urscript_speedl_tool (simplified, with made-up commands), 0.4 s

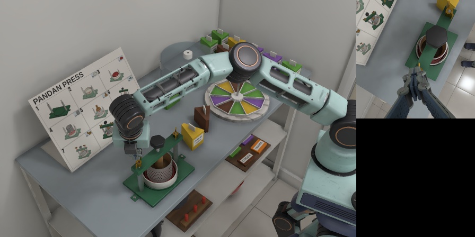R -130 886 765, -3 94 33, 100 3 0, 0. Base. Camera 1941, 0 69 72, 100 0 0

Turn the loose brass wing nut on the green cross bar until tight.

speedl(in_tool([0.023, -0.031, 0.001, -0.11, -0.48, 0.45]), a=5)
rq_move(254)
set_base([0.000, 0.000, 0.000])
